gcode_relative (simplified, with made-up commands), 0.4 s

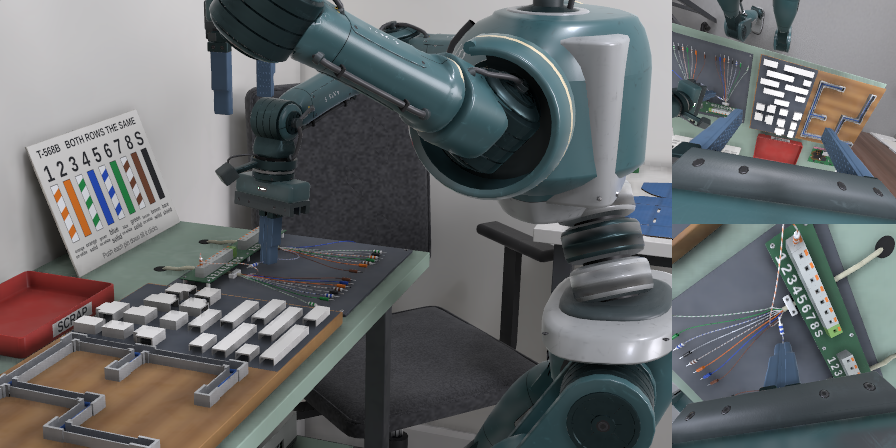R 441 -63 828, 3 8 -100, 95 -30 1, 0. L 353 200 1126, 0 0 -100, 0 100 0, 110. Base. Camera -212 1418 1376, 33 -90 -29, -94 -35 1

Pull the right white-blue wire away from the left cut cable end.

T1 G91 G1 X-4.0 Y-11.9 Z1.1
